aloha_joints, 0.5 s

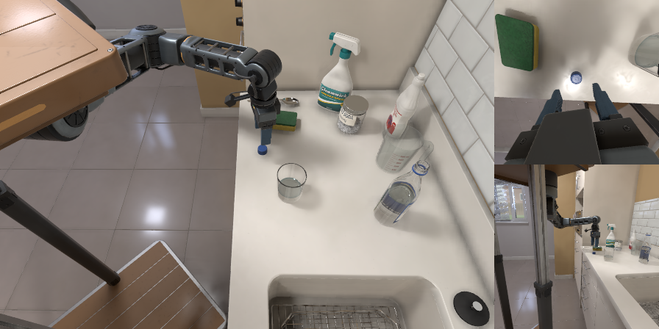R joints -40 73 91 118 -74 -97 -47, 741 -120 399, 0 0 -100, -51 -86 0, 60. Torso joints 431. Camera 302 -538 1051, 40 45 -80, 72 -69 -3
[-0.702, 1.274, 1.590, 2.065, -1.296, -1.690, -0.813, 0.64, 0.431]

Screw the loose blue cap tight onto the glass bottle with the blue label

[-0.717, 1.203, 1.675, 2.022, -1.192, -1.636, -0.774, 0.64, 0.431]
